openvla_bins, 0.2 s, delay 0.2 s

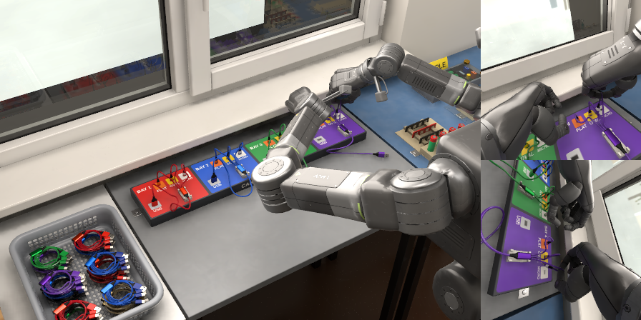R 292 -167 1821, 2 46 89, -100 -5 5, 0, tips 18 41 107, 19 51 108, 7 43 68, -10 41 61, -21 40 55. L 201 -137 1772, 27 38 88, 43 78 -46, 5, tips 18 -33 107, 18 -62 108, 6 -43 74, -10 -40 67, -22 -39 59. Base. Camera 1160, 0 -75 -67

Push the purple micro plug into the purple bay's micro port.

129 128 125 131 128 128 0 128 128 128 128 128 128 128 128 128 128 128 128 128 128 128 128 128 128 128 128 128 12 128 128 128 128 128 128 128 128 128 128 128 128 128 128 128 128 128 128
